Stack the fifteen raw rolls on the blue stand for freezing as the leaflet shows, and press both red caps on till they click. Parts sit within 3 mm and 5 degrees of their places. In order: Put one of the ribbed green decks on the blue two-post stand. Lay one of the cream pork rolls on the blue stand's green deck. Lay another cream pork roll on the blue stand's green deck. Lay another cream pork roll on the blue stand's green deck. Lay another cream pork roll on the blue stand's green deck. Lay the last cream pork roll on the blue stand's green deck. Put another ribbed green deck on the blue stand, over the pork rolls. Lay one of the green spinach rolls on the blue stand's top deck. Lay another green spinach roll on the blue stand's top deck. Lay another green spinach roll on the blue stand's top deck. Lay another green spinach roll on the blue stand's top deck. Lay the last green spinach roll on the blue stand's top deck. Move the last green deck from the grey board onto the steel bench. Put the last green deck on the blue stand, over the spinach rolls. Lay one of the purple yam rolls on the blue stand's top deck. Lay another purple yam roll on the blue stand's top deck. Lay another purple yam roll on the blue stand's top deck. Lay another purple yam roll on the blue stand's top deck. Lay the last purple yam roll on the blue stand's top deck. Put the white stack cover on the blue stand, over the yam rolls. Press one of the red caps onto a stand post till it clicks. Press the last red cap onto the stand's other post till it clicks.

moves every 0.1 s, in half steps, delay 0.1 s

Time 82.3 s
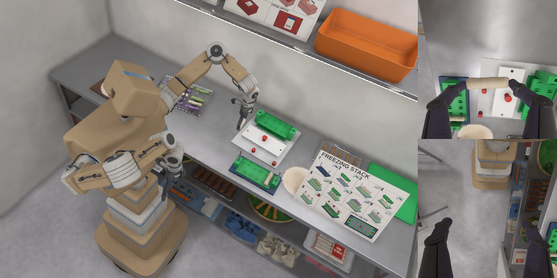C551 R489795421500600500553500585126t500426646i500574647e450709382 L573812531499600501547500588076t500547646i500455647e528721554

L506492490t500499500
L499494497
L498496499498500499500t500497500i500504500
Lt500495500i500506500
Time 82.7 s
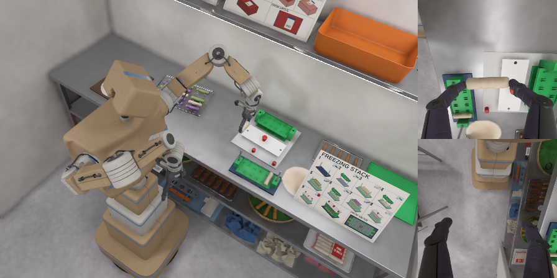C551 R489795421500600500553500585126t500426646i500574647e450709382 L576812527500600501553499585077t500547646i500454647e529720551

Li500507500
L496496500 B501499500
Lt500496500 B506496500
Lt500497500i500505500 B514492500
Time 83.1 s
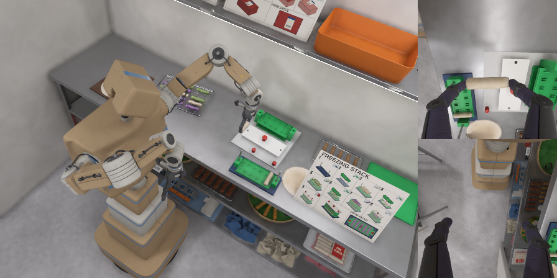C551 R489795421500600500553500585126t500426646i500574647e450709382 L576812527500600500553500585076t500547646i500454647e529720551

Lt500498500i500504500 B522487500
Li500503500 B528483500
Lt500499500 B533479500
Li500502500 B538476500
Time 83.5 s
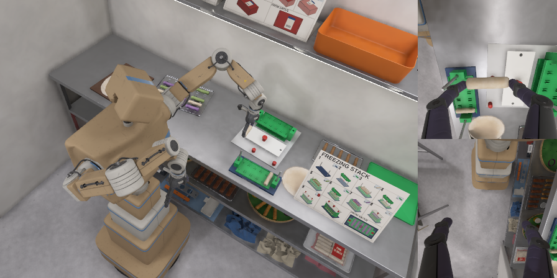C551 R494795412500600500553500585126t500426646i500574647e455709373 L581812518500600500553500585076t500547646i500455647e534720541

B542474500
Lt500497500i500503500 B543473500
Li500504500 B544473500
Lt500496500i500505500 B543474500
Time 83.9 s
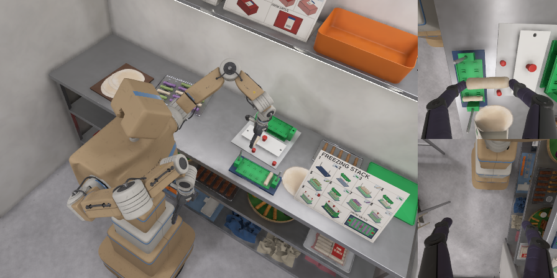C551 R502795394500600500553500585126t500426646i500574647e464709355 L590812500500600500553500585076t500547646i500454647e543720524

B542474500
B536477500
Lt500497500 B532480500
B526484500
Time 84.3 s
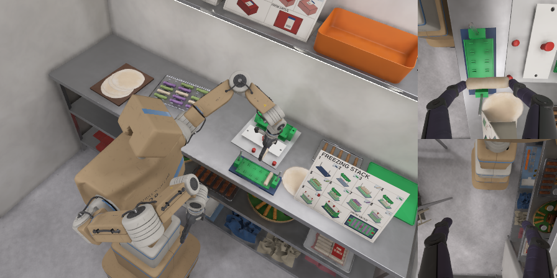C551 R512795375500600500553500585126t500426646i500574647e473709337 L599812481500600500553500585076t500547646i500454647e552720506

Li500504500 B519488500
Lt500498500 B512493500
hold
hold
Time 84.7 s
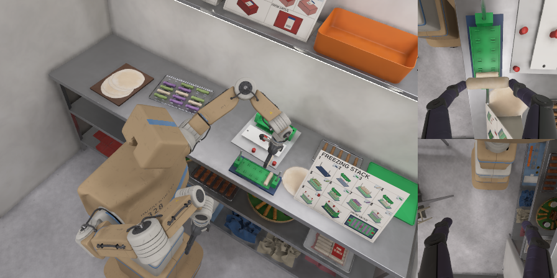C551 R516795366500600500553500585126t500426646i500574647e477708329 L603812473500600500553500585076t500547646i500454647e556720497

Lt500497500
hold
hold
L498514496
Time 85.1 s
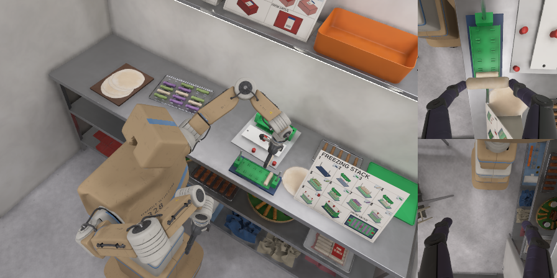C551 R516795367500600500552500585126t500426646i500574647e477709328 L603812473500600500553500585076t500547646i500454647e556720497

L496536500
L496564500
L495580497
L495582497
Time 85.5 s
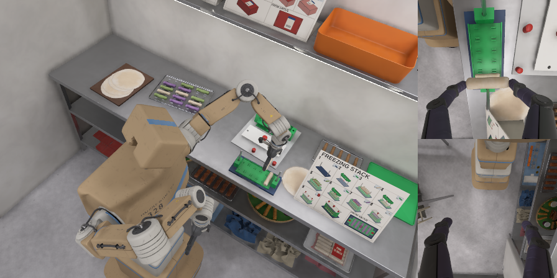C551 R516795367500600500553500585126t500426646i500574647e477709328 L603820473500600500553500585076t500547646i500454647e559724497

L494574499
L496552500
L496534500
L497518498
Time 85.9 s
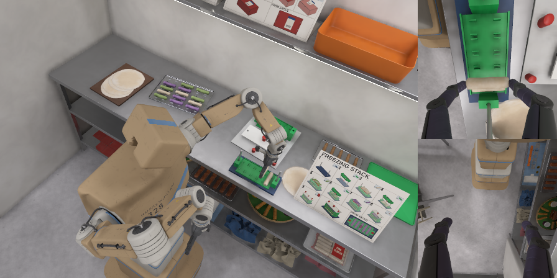C551 R516795367500600500553500585126t500426646i500574647e477709328 L603836472500600501553500585076t500547646i500454647e564732496

L497510498
L496504500
L497500501
hold
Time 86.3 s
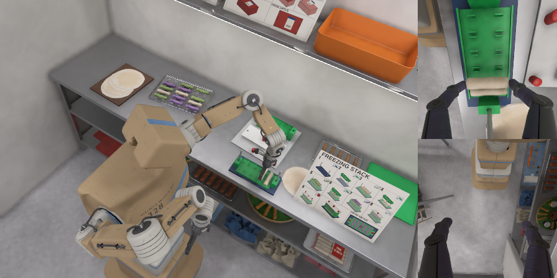C551 R516795367500600500553500585126t500426646i500574647e477709328 L603839472500600500553500585076t500547646i500454647e565734496

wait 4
L497496498
hold
hold
hold
L496510500
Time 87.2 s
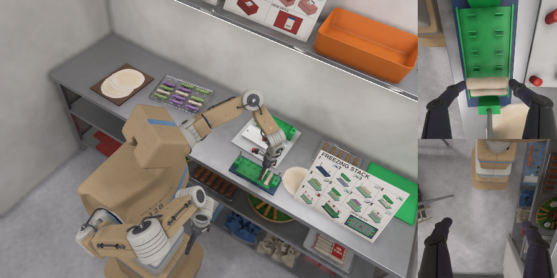C551 R516795367500600500553500585126t500426646i500574647e477709328 L603840472500600500553500585076t500547646i500454647e565734496

L497524501
L497528501
L497522501
L496510500
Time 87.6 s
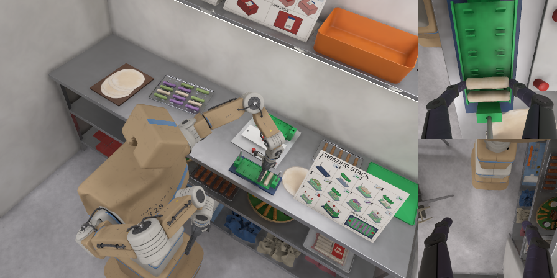C551 R516795367500600500553500585126t500426646i500574647e477709328 L603845472500600500553500585076t500547646i500454647e566737495

hold
L497496498
Lt500499500i500502500
hold
Li500501500
Lt500499500
L498494499i500500501
Lt500502500i500498500
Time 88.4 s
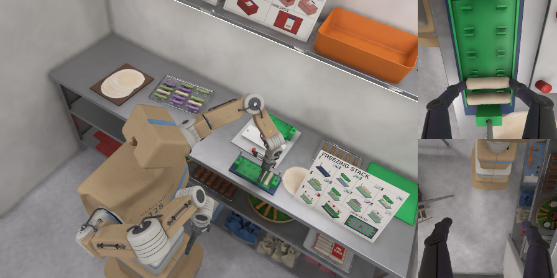C551 R516795367500600500553500585126t500426646i500574647e477709328 L602846472500600500553500585076t500548646i500455647e566738495

L496494500t500504500i500496500
L496494500t500511500i500488499
Lt500512500i500486500
L497482501t500508500
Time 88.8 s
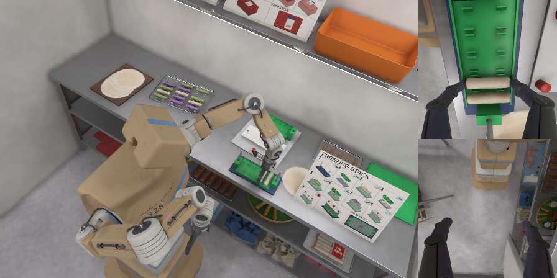C551 R516795367500600500553500585126t500426646i500574647e477709328 L602845472500600500553500585086t500553646i500450647e566738495

L497460501i500495500
L497430498
L497400498
L496384500
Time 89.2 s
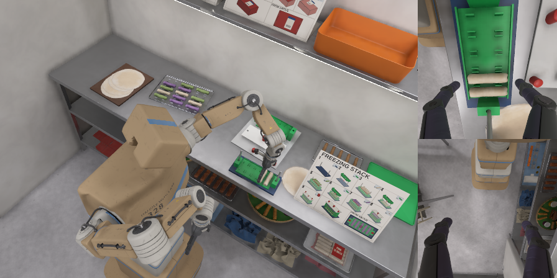C551 R516795367500600500553500585126t500426646i500574647e477709328 L603838472500600500553500585104t500560646i500440647e564733496

L496390500
L497410501501500503500
L498436499
L498460499
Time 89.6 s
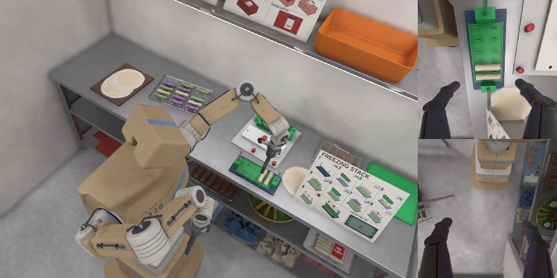C551 R516795367500600500553500585126t500426646i500574647e477709328 L603816472501600500553500585104t500560646i500440647e557722497

hold
hold
L496496500
hold
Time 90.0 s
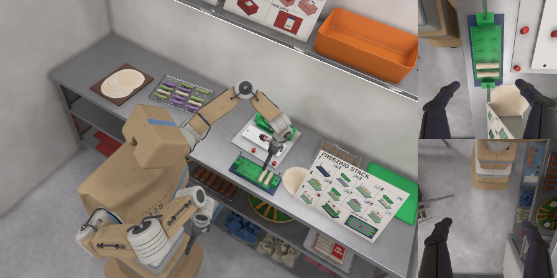C551 R516795367500600500553500585126t500426646i500574647e477709328 L603812472500600500553500585104t500560646i500440647e556720497

B498501500
B492503500
B482507500
B472512500
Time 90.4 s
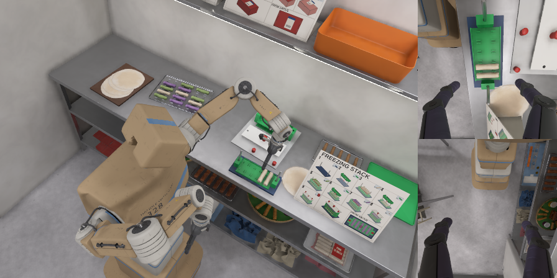C551 R515795368499600500553500585126t500426646i500574647e476709329 L602811474499600500553500585104t500560646i500440647e555720498

B462516500
B454519500
B449522499
B443524499
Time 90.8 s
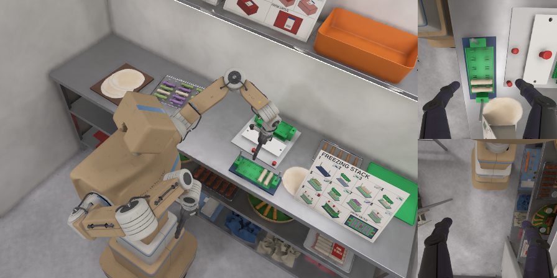C551 R504795384500600500552500585126t500426646i500574647e467708343 L590811489500600500553500585104t500560646i500440647e545720512

B440525500
R496498500 B438526500
B438526500
B441524500
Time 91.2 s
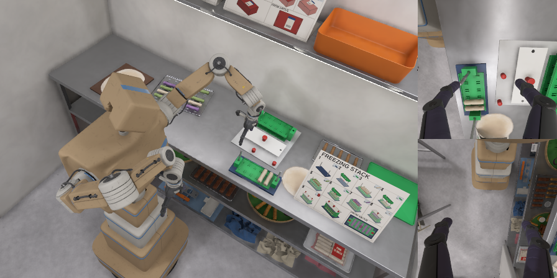C551 R487795406500600500553500585126t500426646i500574647e451709365 L574811512500600500553500585104t500560646i500440647e530720533

B443524500
B449522500
B457518500
B465515500
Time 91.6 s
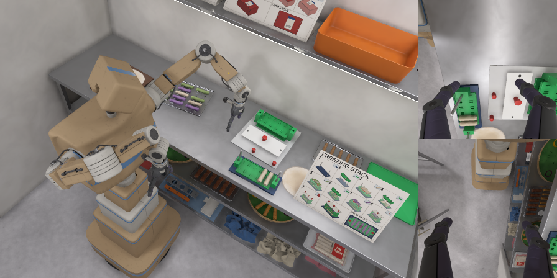C551 R473795427500600500553500585126t500426646i500574647e436709386 L560811532500600500553500585104t500560646i500440647e515720554

B473511500
B483507500
B492503500
hold
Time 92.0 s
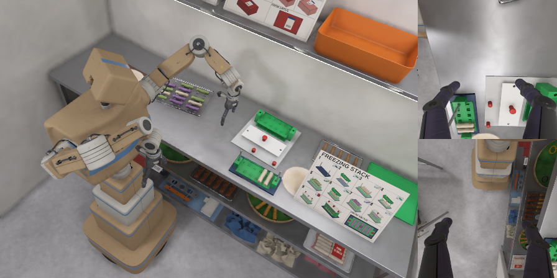C551 R467795435500600500553500585126t500426646i500574647e428709396 L553811541500600500553500585104t500560646i500440647e508720564

hold
hold
hold
L483498518500488500500
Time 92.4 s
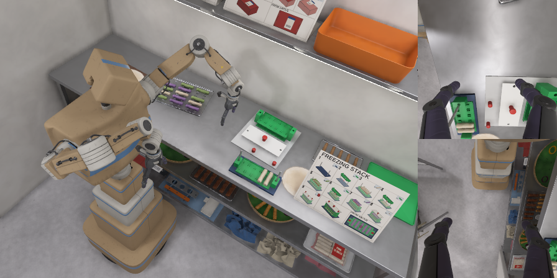C551 R467795435500600500553500585126t500426646i500574647e428709397 L554811540500600500553500585104t500560646i500440647e507720565

L473502535500476500500
L457504558500460500500
L444506576500448500500
L433508586500440500500e446528584
